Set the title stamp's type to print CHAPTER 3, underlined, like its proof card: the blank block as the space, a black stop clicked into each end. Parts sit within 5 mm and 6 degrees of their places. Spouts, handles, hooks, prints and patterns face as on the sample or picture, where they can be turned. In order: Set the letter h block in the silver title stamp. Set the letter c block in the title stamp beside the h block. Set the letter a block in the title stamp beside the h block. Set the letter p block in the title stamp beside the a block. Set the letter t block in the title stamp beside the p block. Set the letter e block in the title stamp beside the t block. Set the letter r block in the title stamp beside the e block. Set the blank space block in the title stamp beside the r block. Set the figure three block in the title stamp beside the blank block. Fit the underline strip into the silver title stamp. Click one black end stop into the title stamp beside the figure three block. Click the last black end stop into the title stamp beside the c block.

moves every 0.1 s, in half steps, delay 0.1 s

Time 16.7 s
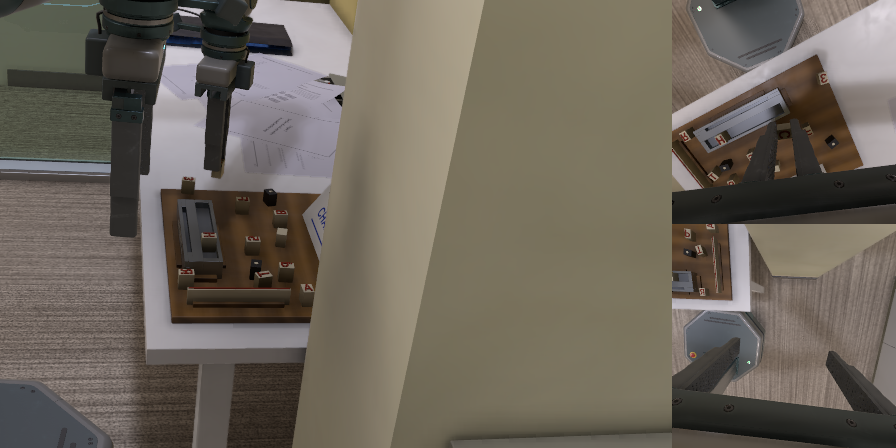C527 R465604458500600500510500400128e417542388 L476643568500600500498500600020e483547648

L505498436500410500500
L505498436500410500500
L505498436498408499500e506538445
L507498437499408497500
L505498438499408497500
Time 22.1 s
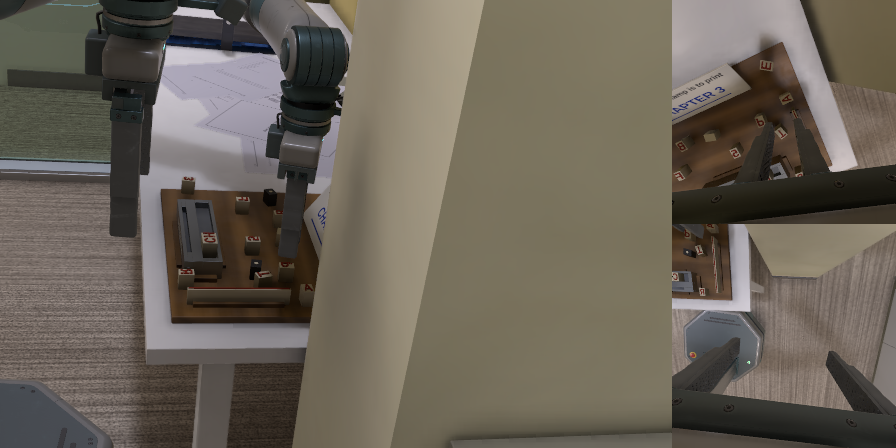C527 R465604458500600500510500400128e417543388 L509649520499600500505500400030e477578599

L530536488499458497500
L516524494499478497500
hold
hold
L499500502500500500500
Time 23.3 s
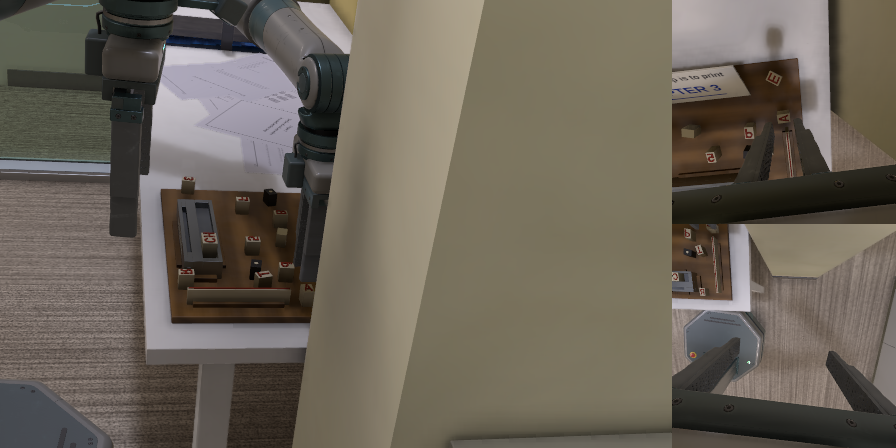C527 R465604458500600500510500400128e417543388 L514654518500600500524500403030e476579594

L497502501
L497506501
L497518501
L497526501
L497534501
L497534501
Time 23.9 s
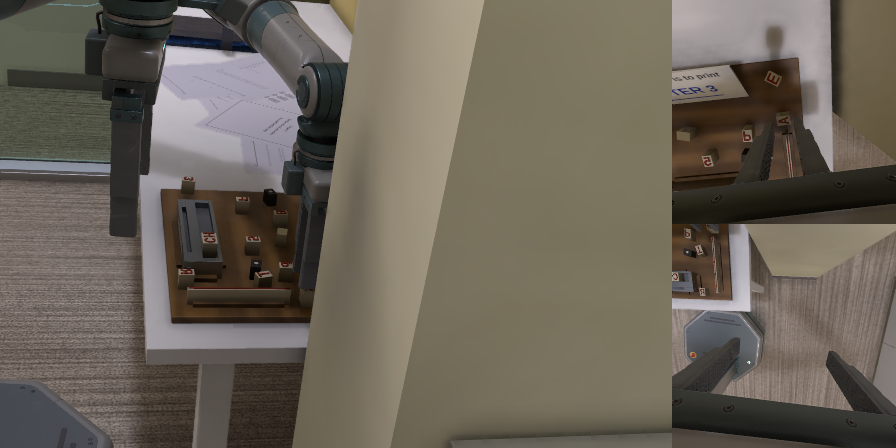C527 R465604458500600500510500400128e417543388 L514659518500600500524500403030e474581593

L497526501
L497516501
hold
L497502501498500499485
hold
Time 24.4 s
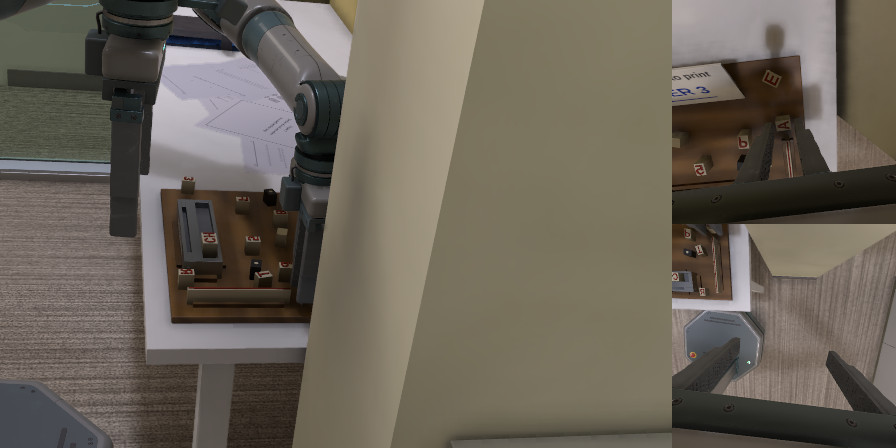C527 R465604458500600500510500400128e417543388 L513663518500600500524500403021e473582592

hold
hold
L498496504
L498488504
L499472502
L497440501
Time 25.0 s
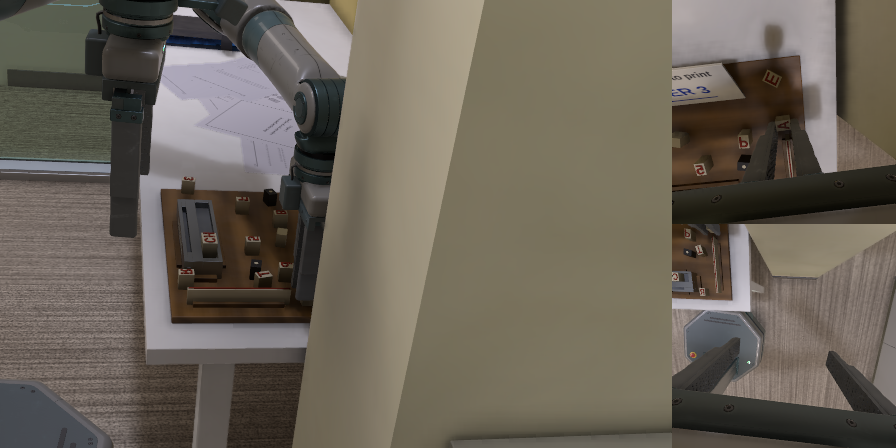C527 R465604458500600500510500400128e417543388 L513661518500600499524499403020e474582593

L496414503500504500500e525462512
L489404508500518500500
L482412514502534501500
L469440523502562501500
L460466530502584501500
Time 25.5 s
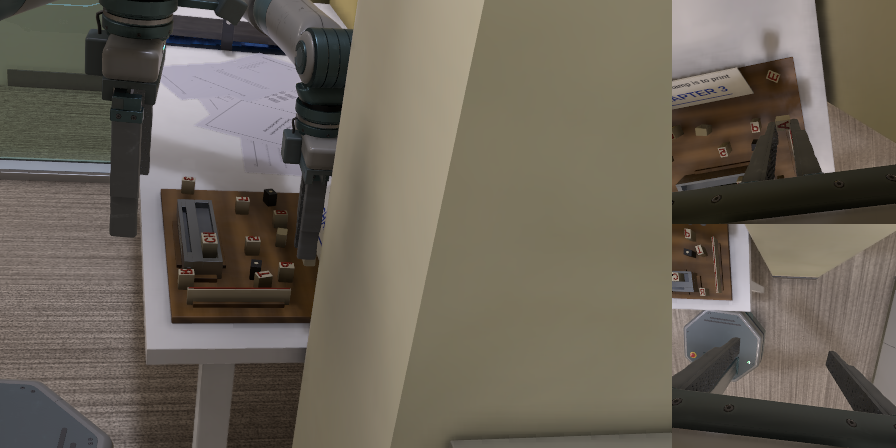C527 R465604458500600500510500400128e417543388 L511644519500600500507500400020e479575599

L452488537500596500500
L448496540500598500500e511486552
L448498540500594500500e510484549
L446498539502588501500e509482546
L446500539501580503500
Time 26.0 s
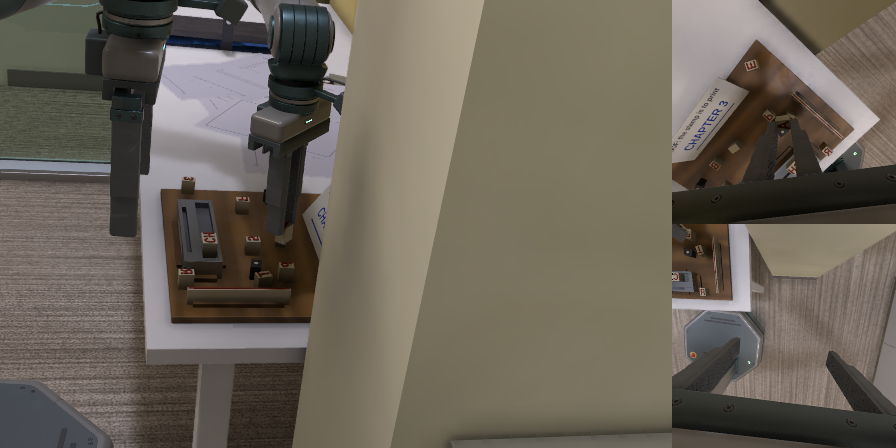C527 R465604458500600500510500400128e417543388 L501643527501600500441500419020e481572610

L446498539501574503500
L448498540499566502500
L446498541500560500500
L446498541500552500500
L446498541502544501500
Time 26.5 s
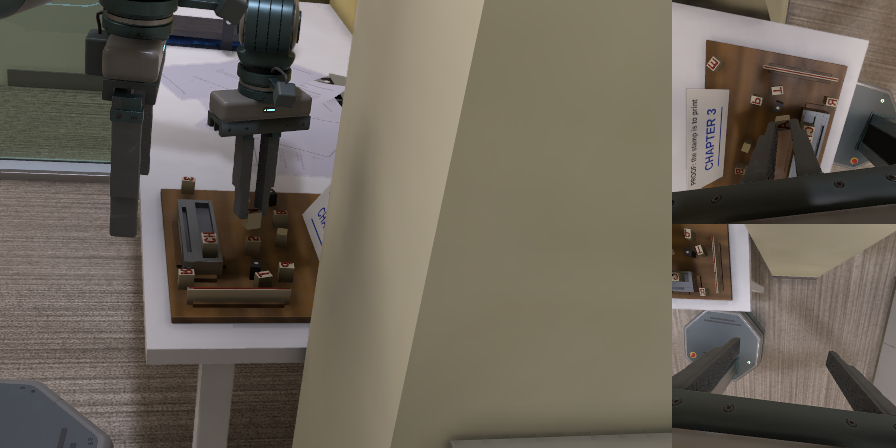C527 R465604458500600500510500400128e417543388 L490643536501600499410500457020e481570620

L446498539502536501500
L446500539502530501500
L450498536500524500500
L455500534499518502500
L467506524
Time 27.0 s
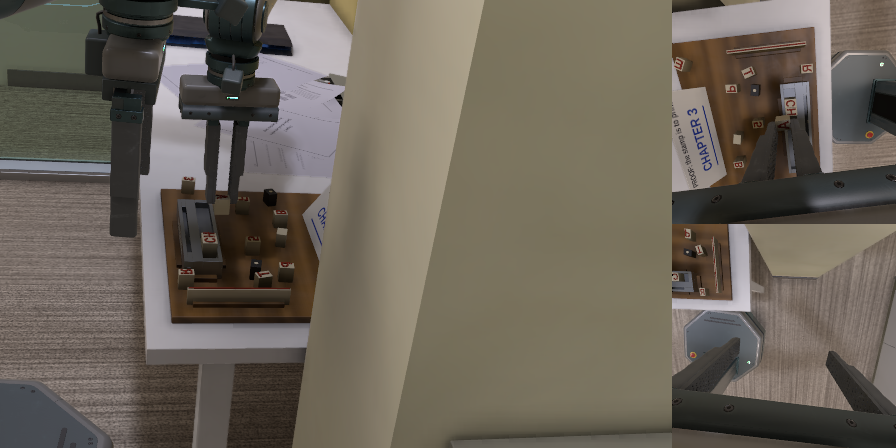C527 R465604458500600500510500400128e417543388 L480643543501600500402500478020e480570628

L479520517
L490540507
L494558504
L497554501
L499540502e494514495
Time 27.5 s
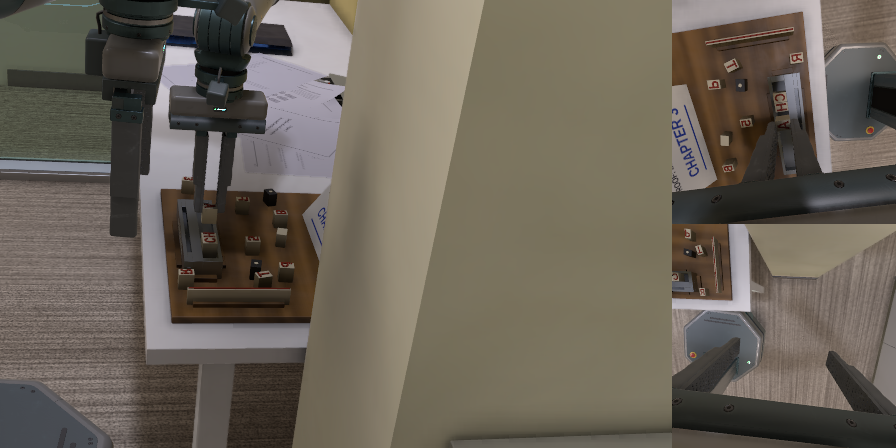C527 R465604458500600500510500400128e417543388 L477652545499600500402499480020e478575630

L499520502
hold
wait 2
L497500501
L498502499
L498508499
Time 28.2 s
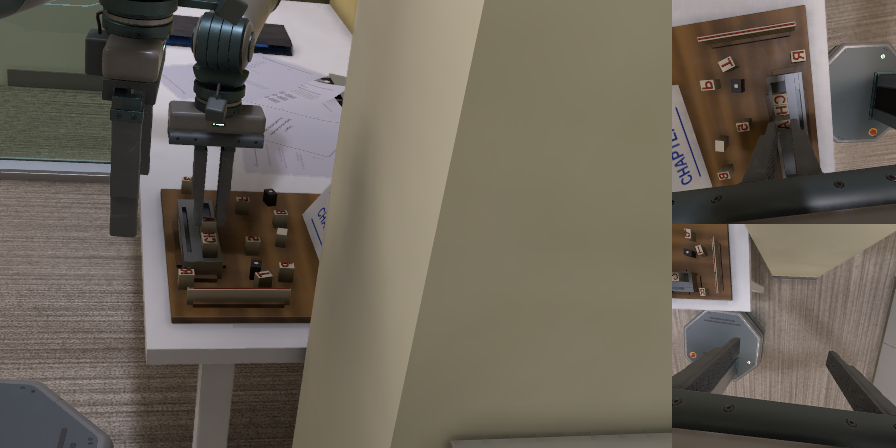C527 R465604458500600500510500400128e417543388 L477655545500600500402500480020e477576630

L499512497
L499516497
L499514497
L498512499
L497508501
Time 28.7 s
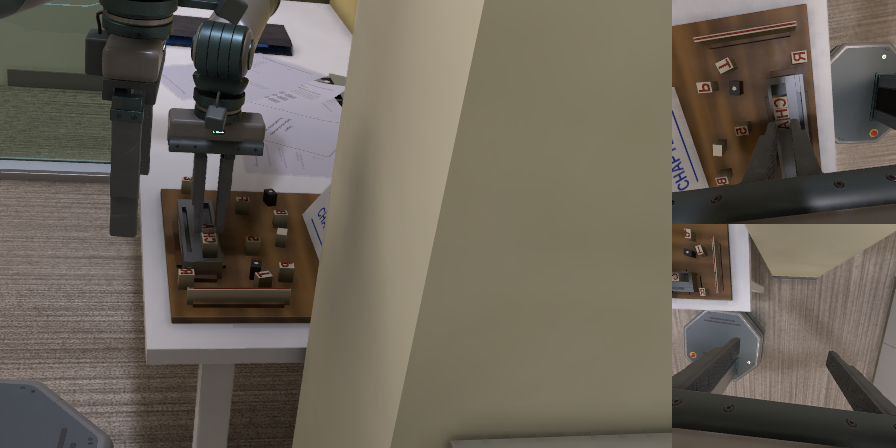C527 R465604458500600500510500400128e417543388 L477658544500600500402500480020e477577629

L497504501
hold
hold
L497500501500500500510
hold
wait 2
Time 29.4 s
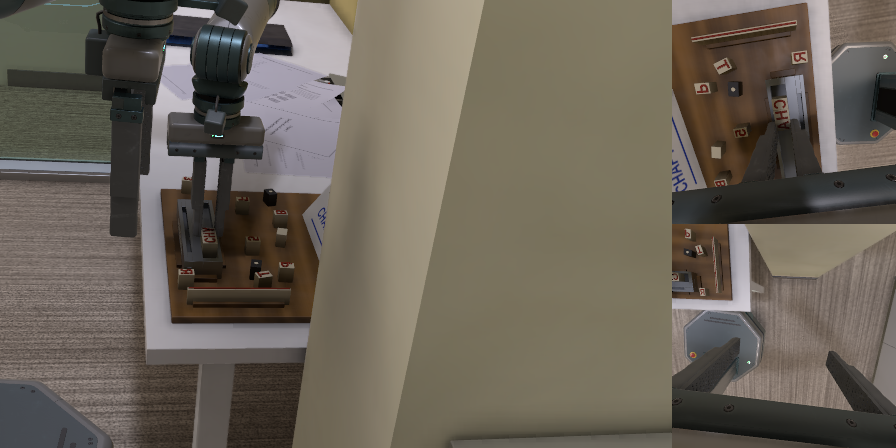C527 R465604458500600500510500400128e417543388 L477658544500600500402500480020e477577628

hold
hold
L499492502
L499480502
L499460502
L499438502
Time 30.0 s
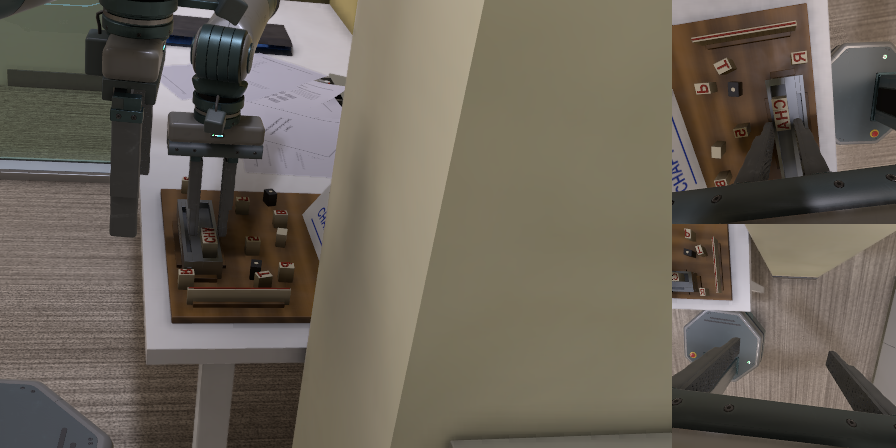C527 R465604458500600500510500400128e417543388 L477657544500600500402500480030e477576629

L505434498500502500500
L519450493
L540474481500504500500
L569490470500504500500
L588498462500506500500
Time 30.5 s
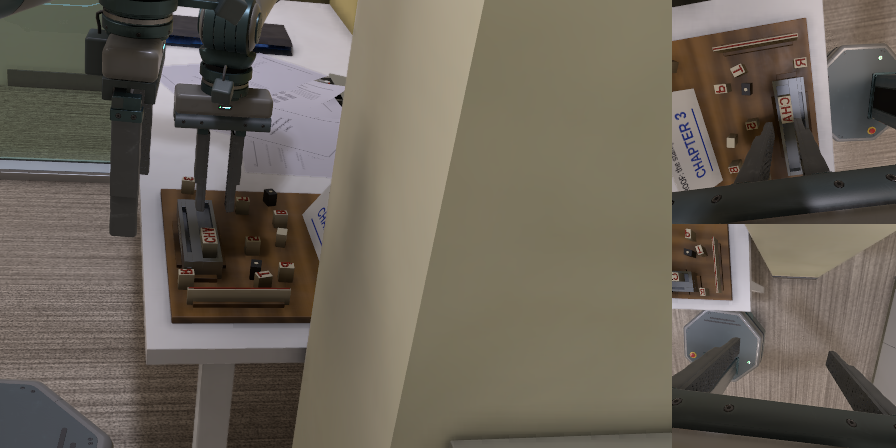C527 R465604458500600500510500400128e417543388 L482647542500600500402500481030e480571626

L600500456500506500500
L600510456499508497500
L595528458499506497500
L575538467499506497500
L551536480
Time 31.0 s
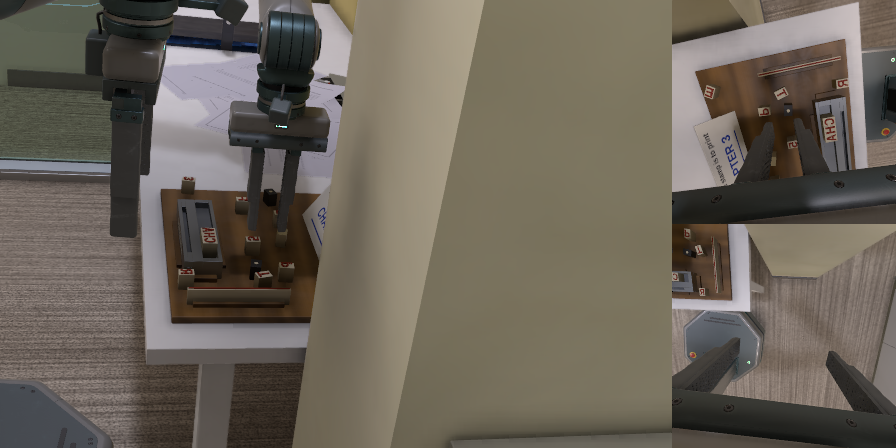C527 R465604458500600500510500400128e417543388 L502650533499600500401499486030e482569613

L527524489
hold
L502504501
hold
hold
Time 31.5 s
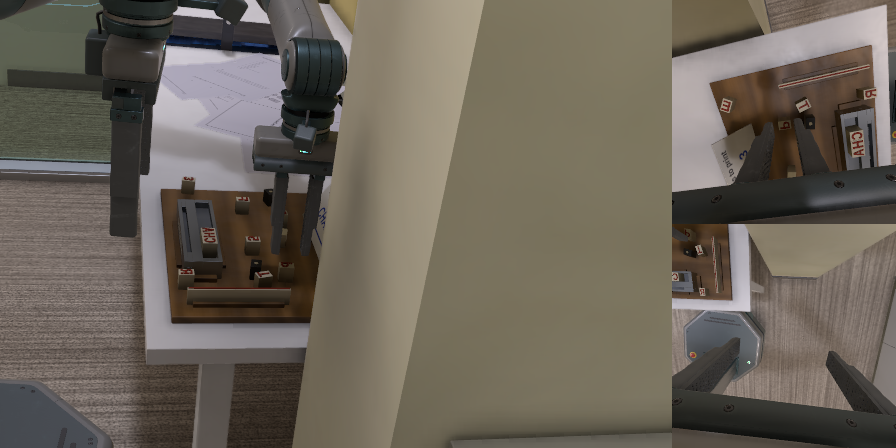C527 R465604458500600500510500400128e417543388 L508654531500600500401500487030e482570610

hold
hold
L497500501
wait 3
L497502501500500500497
L497508501
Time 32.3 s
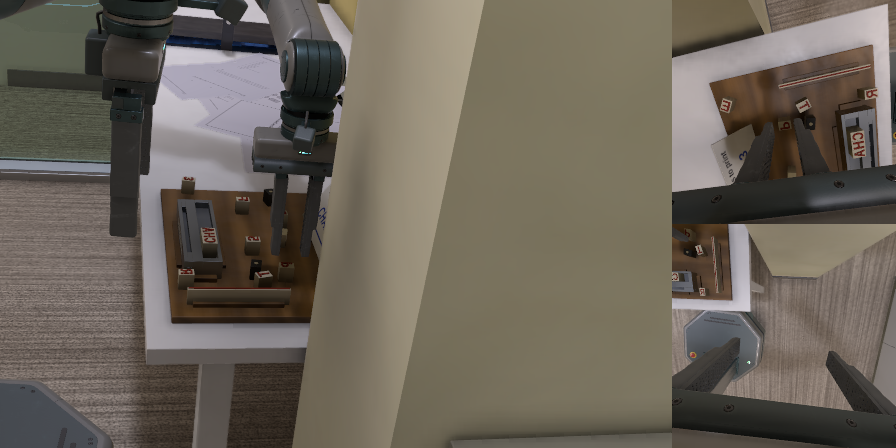C527 R465604458500600500510500400128e417543388 L508655531500600500401500487030e482570610

L497520501
L499528502e494510489
L499534502e494512489
L500532500
L498526499
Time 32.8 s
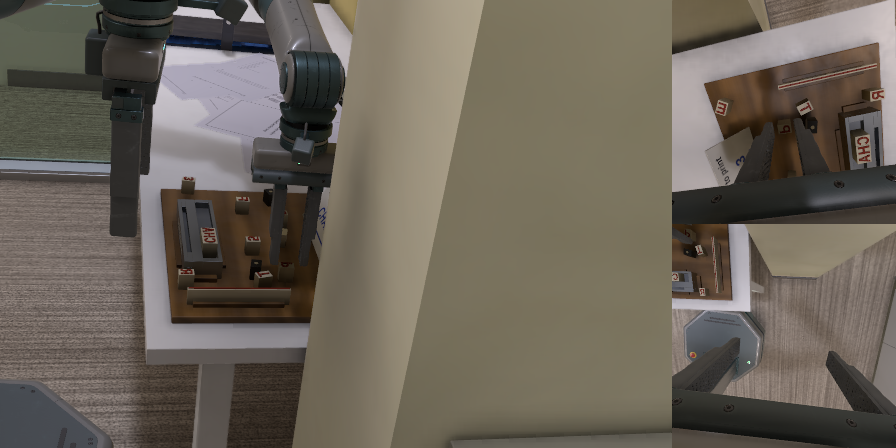C527 R465604458500600500510500400128e417543388 L508660531500600500401500487027e481573609

L497516501
hold
L499502502500500500488
hold
hold
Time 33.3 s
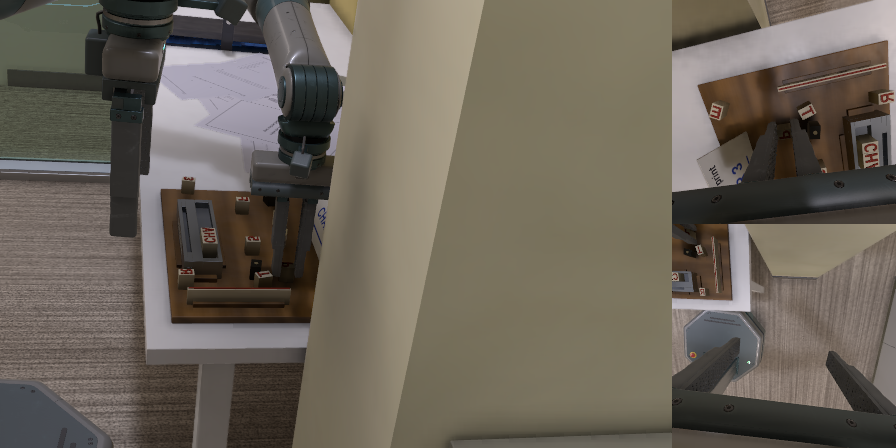C527 R465604458500600500510500400128e417543388 L508663530500600500401500487020e480574608

hold
L497498501
L497488501
L497472501
L498440504
L496414503500502500500
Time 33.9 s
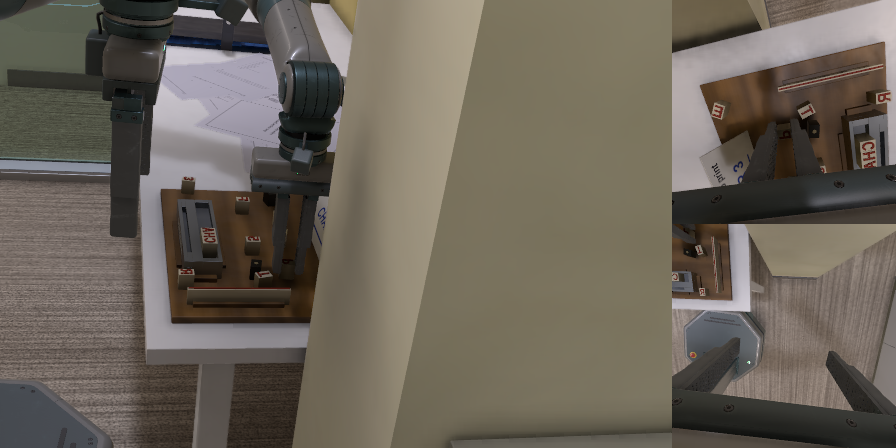C527 R465604458500600500510500400128e417543388 L508659530500600500401500487020e481572609

L493404506500512500500
L486412507500528500500
L479440512500554500500
L472466518500576500500e513464519
L466488521500590500500e510470520
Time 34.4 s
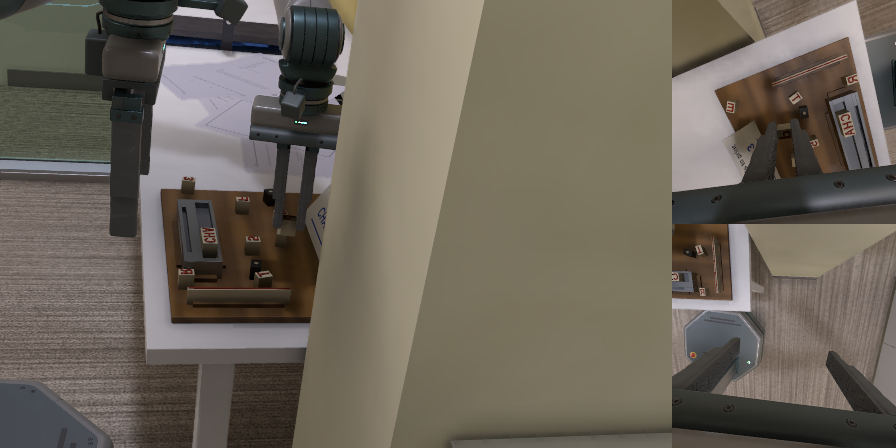C527 R465604458500600500510500400128e417543388 L505644532500600500401500513020e485563614

L465496523500596500500
L461498522499598502500
L461498522500600500500
L461498522500600500500
L462500524500602500500
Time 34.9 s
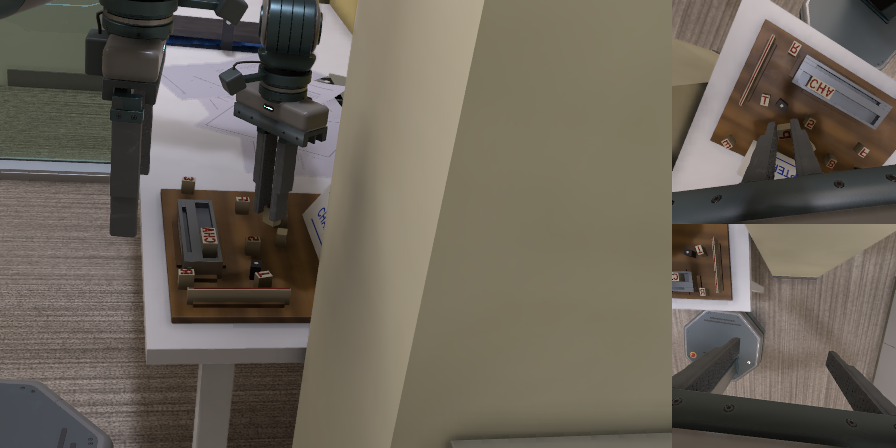C527 R465604458500600500510500400128e417543388 L497643536501600500435501576020e486558619

L463498522502600501500
L463498522500600500500
L463498522500600500500e507472510
L463498522500600500500
L463498522500600500500
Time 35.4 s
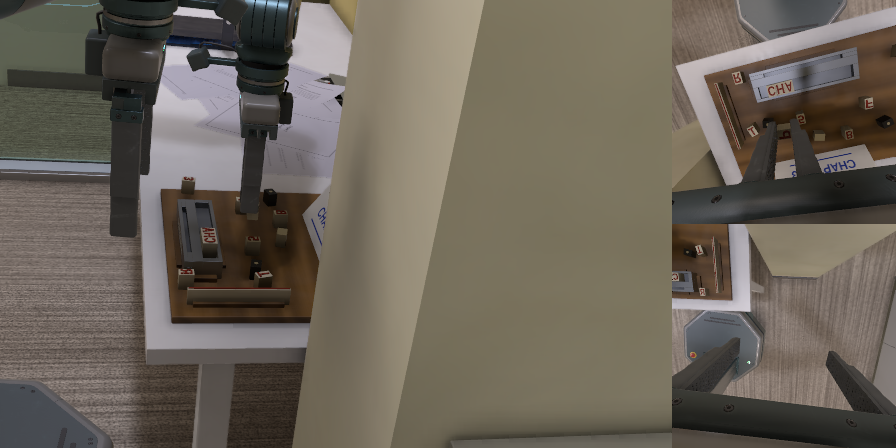C527 R465604458500600500510500400128e417542388 L490643541501600500504500600020e487553623

L461498522500600500500
L461498522500600500500
L461498522502600501500
L461498522502600501500
L463498522502600501500
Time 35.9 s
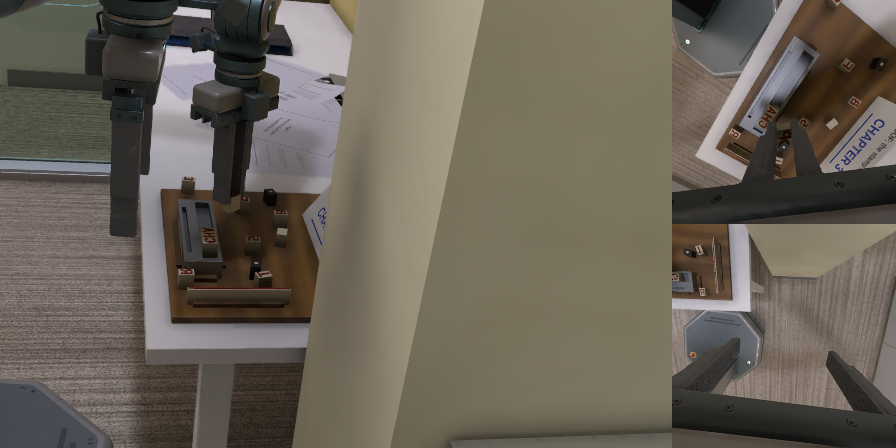C527 R465604458500600500510500400128e417542388 L482643545501600500570500571020e488547625

L466498521499594502500
L469500519499584502500
L477506516500560500500
L484518510500538500500
L491540505500518500500
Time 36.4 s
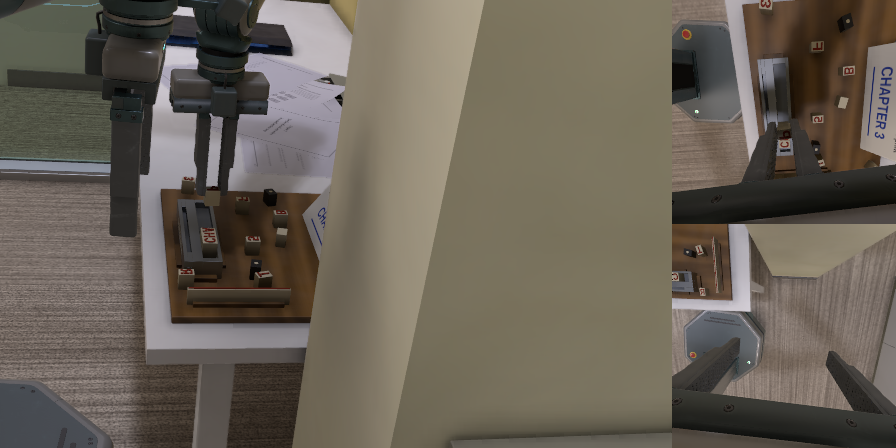C527 R465604458500600500510500400128e417542388 L477644549500600500597500523020e489544626

L495558502
L497556501
L499542502
hold
L497508501
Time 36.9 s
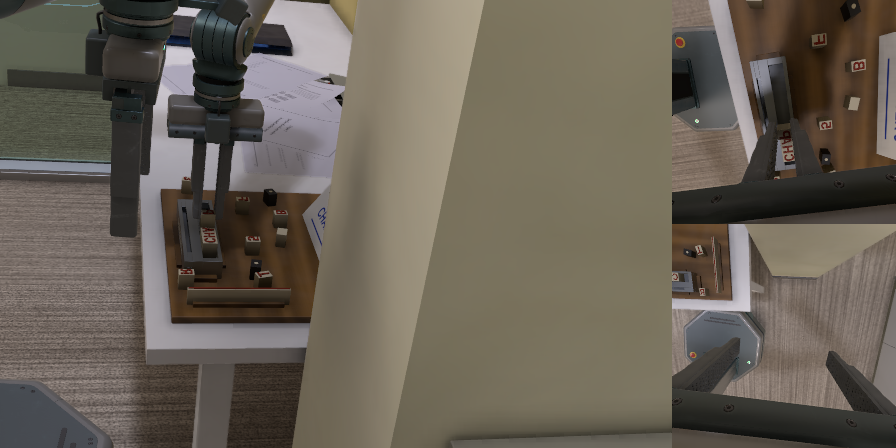C527 R465604458500600500510500400128e417542388 L476654549500600500598500520020e488551625

hold
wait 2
L499500502
L500502500
L500508500
L499512497
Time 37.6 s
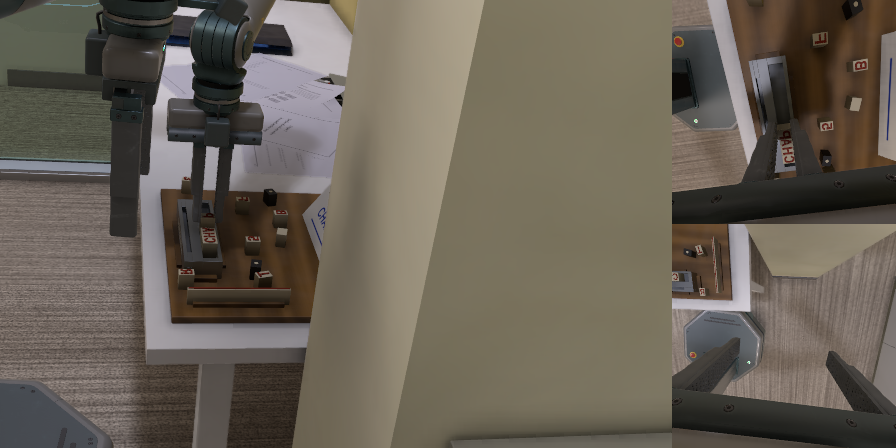C527 R465604458500600500510500400128e417542388 L477655549500600500598500520020e488551625

L499514497
L499514497
L498512499
L497508501
L497504501
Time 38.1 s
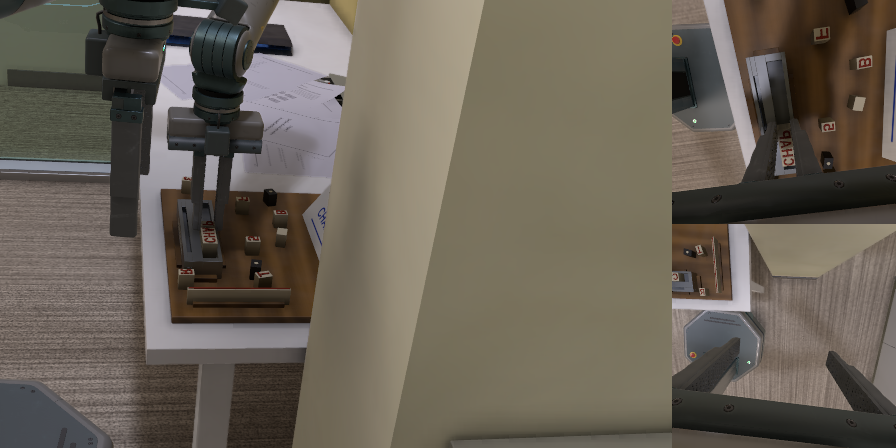C527 R465604458500600500510500400128e417542388 L477658548500600500598500520020e487553624

hold
hold
L499498502
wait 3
L497498501500500500510
hold
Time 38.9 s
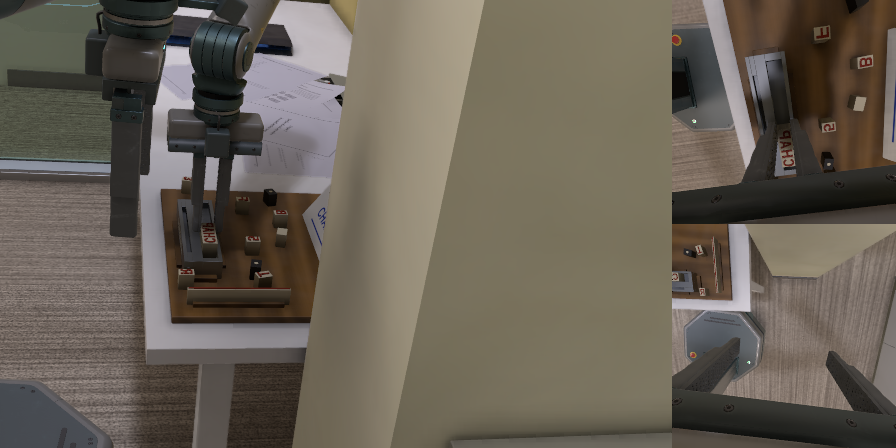C527 R465604458500600500510500400128e417542388 L477658548500600500598500520030e487553624

hold
hold
L499494502
L497484501
L497468501
L497446501
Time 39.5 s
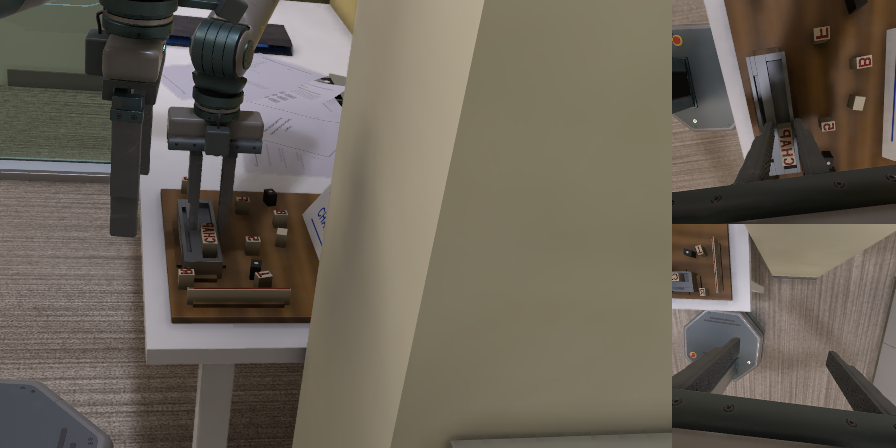C527 R465604458500600500510500400128e417542388 L477656548500600500598500520030e487552624

L504436497
L513446486500496500500
L527468471500490500500
L546486449500482500500
L566496429500476500500
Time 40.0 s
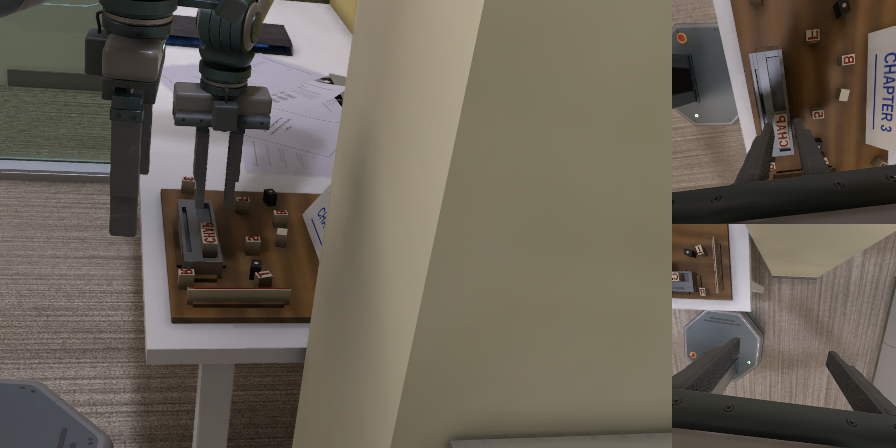C527 R465604458500600500510500400128e417542388 L481647544500600500597500525030e489546621

L578500417500474500500
L580508414500472500500
L575524420499474497500
L562538434499478497500
L543538456499486497500
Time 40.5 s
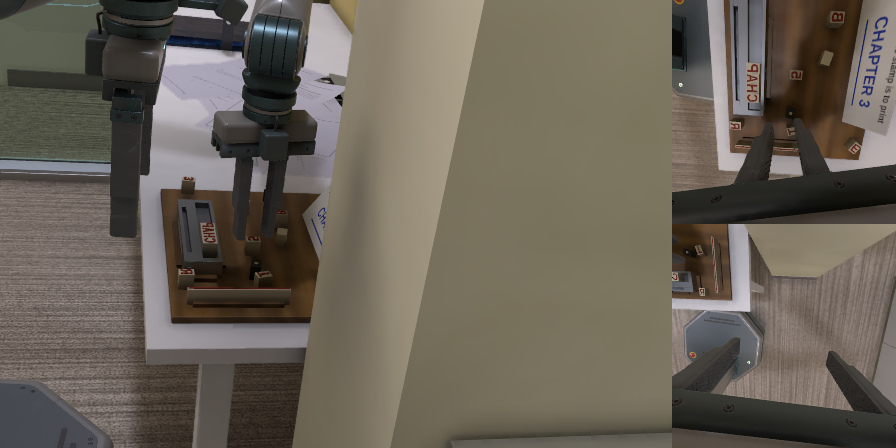C527 R465604458500600500510500400128e417543388 L497651526499600500590501543030e488551605

L524530476499492497500
hold
L501506498
hold
hold
